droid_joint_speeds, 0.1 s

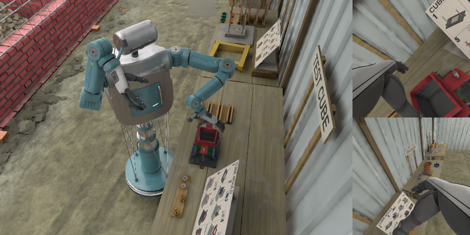R joints 112 13 -27 71 53 -115 91, 514 -115 748, 24 72 -65, 85 -48 -22, 96, tips 15 -12 123, 21 106 124, 4 106 125. L joints 90 51 -110 127 47 -101 130, 398 283 205, -3 6 -100, -64 -77 -2, 96, tips 15 26 115, 21 -119 116, 4 -120 117. Torso joints 426. Base. Camera 1245 -319 1421, -62 28 -73, 43 90 -2

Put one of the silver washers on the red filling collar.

[0.00, 0.00, 0.00, 0.00, 0.00, 0.00, 0.00, 0.00, 0.000, 0.000, 0.000, 0.000, 0.000, 0.000, 0.000, 0.000, 0.000, 0.04, 0.04, 0.02, -0.03, 0.03, 0.02, -0.08, 0.00, 0.000, 0.000, 0.000, 0.000, 0.000, 0.000, 0.000, 0.000, 0.000, 0.001, 0.000, 0.000, 0.00]
